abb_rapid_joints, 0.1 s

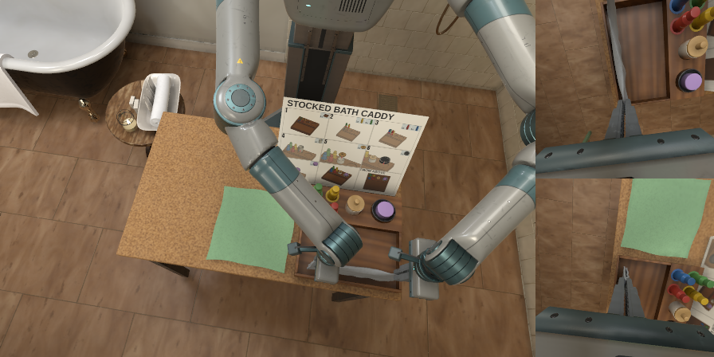R joints 79 -4 -99 47 -92 76 -37, 715 66 953, -1 0 -100, -100 0 1, 4. L joints 81 34 -101 71 88 -72 -52, 715 284 953, -1 1 -100, -100 0 1, 4. Torso joints 870. Base. Camera 868 -64 1858, -38 -4 -92, -15 99 2
T_ROB_R: MoveAbsJ [78.8,-4.4,-99.3,46.9,-92.3,76.3,-37.4], vmax, fine, tool0;
T_ROB_R: g_MoveTo 4.4;
T_ROB_L: MoveAbsJ [81.1,33.9,-101.5,70.8,87.9,-72.4,-51.8], vmax, fine, tool0;
T_ROB_L: g_MoveTo 4.4;
Set_torso [869.6];
Set_base [0.0,0.0,0.0];

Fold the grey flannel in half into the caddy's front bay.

T_ROB_R: MoveAbsJ [76.9,-1.8,-101.1,54.1,-94.7,73.7,-32.2], vmax, fine, tool0;
T_ROB_R: g_MoveTo 0.0;
T_ROB_L: MoveAbsJ [78.6,35.8,-102.4,75.8,84.9,-69.6,-47.6], vmax, fine, tool0;
T_ROB_L: g_MoveTo 0.0;
Set_base [0.0,0.1,0.0];
